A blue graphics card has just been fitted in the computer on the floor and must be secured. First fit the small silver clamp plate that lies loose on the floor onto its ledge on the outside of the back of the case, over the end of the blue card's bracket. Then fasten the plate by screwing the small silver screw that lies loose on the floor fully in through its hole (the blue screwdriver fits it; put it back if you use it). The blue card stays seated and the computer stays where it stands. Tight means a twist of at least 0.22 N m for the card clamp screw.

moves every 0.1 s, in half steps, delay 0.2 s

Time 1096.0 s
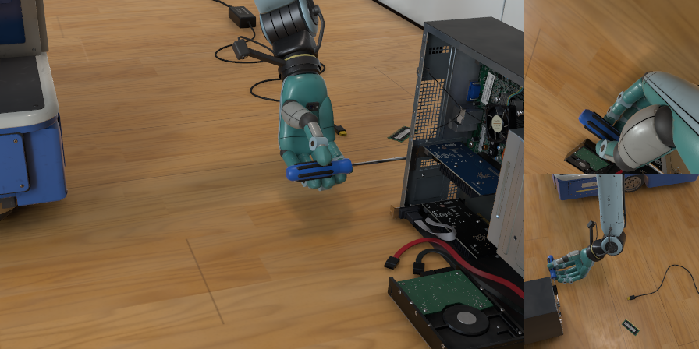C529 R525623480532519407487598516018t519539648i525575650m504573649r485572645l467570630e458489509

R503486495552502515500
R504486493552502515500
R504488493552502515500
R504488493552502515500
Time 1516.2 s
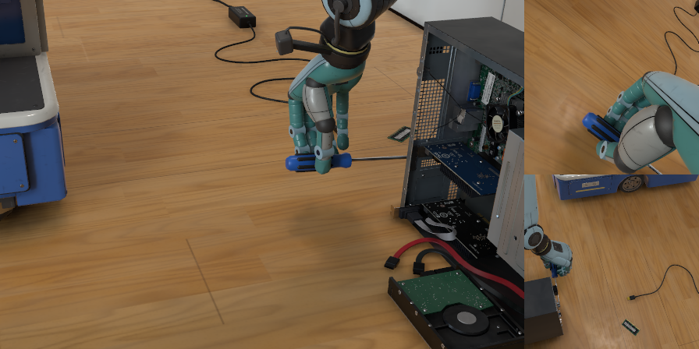C529 R523619480511595470467532589018t518538648i525573648m505574648r485571644l467573630e483458473

R502512501483496482500
R501510498494496487500
hold
hold
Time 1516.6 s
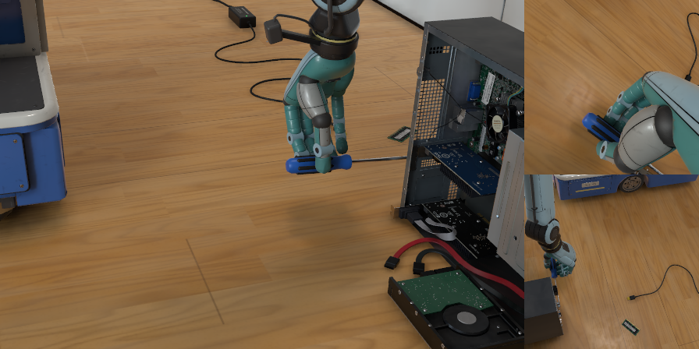C529 R523621480519589459468545583018t518538648i525573648m505574648r485571644l467573630e483456479

hold
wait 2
R503508499501498494500
R503514499505498489500
R503514495516498493500
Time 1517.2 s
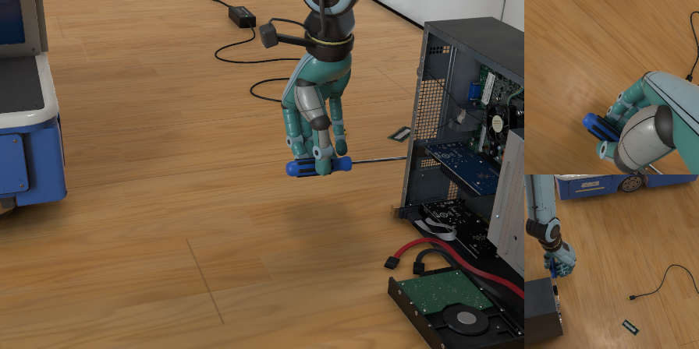C529 R523621480520589459468546583018t518538648i525573648m505574648r485571644l467573630e483456479

R504506493528498501500
R506498490537498509500
R505496491542496512500
R506496490544498513500
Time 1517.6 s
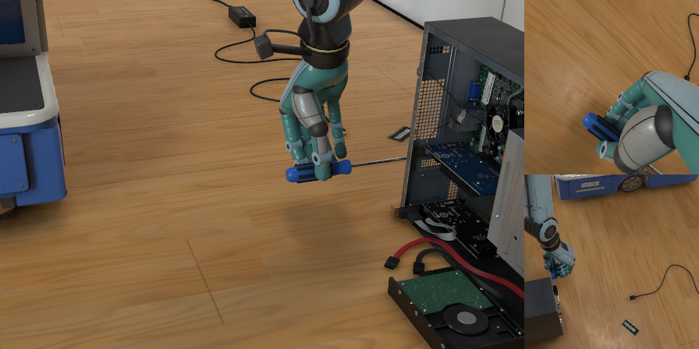C529 R523623480523591466469540586018t518538648i525573648m505574648r485571644l467573630e482458474

R506496490545498511500
R506498490545498511500
R508494491543498515500
R508482495530500521500
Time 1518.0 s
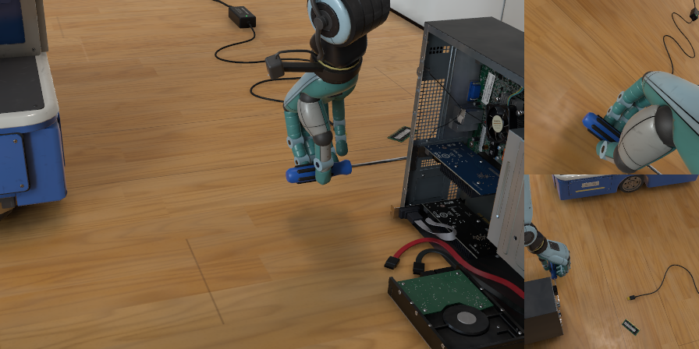C529 R523623479516598488466517592018t518538648i525573648m505573648r485571644l467573630e480465463

R508470502511502523500
R506470506488504516500
R504480509469502504500
R503490511457500494500
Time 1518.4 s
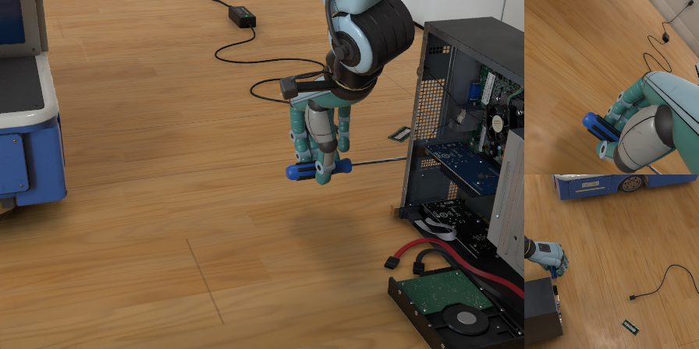C529 R523621479506600502465500594018t518538648i525573648m505573648r485570644l467573630e479470460

R500500512455498486500
R499512506469496478500
R498524499488496474500
R501522494512496481500t499524491i499486495m500495498r500498499
